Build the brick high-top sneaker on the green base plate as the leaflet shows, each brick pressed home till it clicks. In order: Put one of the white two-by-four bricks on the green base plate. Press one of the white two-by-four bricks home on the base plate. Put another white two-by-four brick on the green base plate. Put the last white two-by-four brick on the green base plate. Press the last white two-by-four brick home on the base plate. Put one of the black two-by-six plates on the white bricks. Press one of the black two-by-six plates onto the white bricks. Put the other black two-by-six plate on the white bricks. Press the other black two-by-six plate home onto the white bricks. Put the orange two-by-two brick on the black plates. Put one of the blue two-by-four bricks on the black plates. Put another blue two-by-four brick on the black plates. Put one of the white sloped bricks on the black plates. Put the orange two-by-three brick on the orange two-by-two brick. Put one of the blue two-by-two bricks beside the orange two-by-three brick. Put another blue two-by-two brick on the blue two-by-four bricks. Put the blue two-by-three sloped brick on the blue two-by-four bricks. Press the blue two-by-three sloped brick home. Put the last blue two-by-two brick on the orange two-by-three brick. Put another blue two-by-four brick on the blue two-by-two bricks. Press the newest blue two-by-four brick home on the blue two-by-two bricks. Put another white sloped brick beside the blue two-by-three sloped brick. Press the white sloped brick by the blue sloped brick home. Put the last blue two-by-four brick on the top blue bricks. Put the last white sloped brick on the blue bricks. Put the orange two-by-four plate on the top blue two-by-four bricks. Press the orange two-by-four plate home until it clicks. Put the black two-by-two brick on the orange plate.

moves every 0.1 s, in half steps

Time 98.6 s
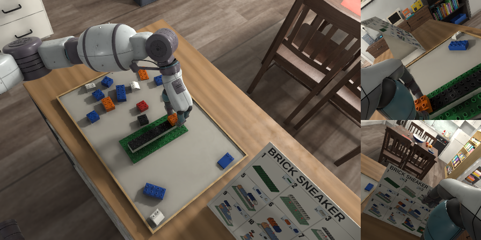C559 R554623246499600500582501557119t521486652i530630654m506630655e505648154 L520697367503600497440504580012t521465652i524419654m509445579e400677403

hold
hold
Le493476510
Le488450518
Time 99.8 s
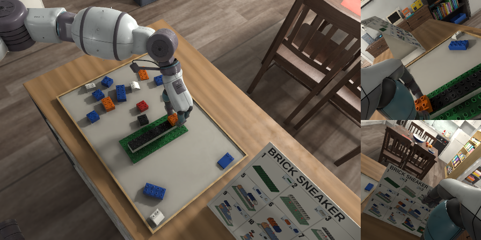C559 R554623246499600500582501557119t521486652i530630654m506630655e505648154 L520697367502600497440503580012t522465652i524419654m509445579e396649408

Le497438498
Le498442496
hold
Le498486499
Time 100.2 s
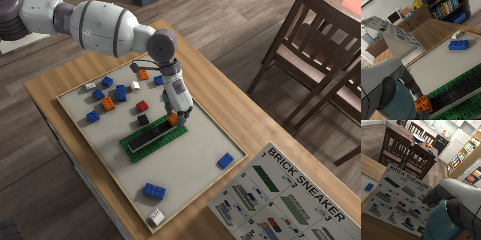C559 R554623246499600500582501557119t521486652i530630654m506630655e505648154 L520697367502600498440503580012t522465652i524419654m509445579e396638408

hold
hold
hold
L500500500
L502498501
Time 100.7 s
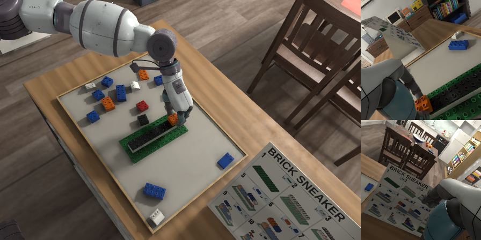C559 R554623246499600500582501557119t521486652i530630654m506630655e505648154 L520697367502600497440503580012t522465653i524419654m509445579e396637408

L503498502
L503498502498498499500
L502502501
L501506503500498500500
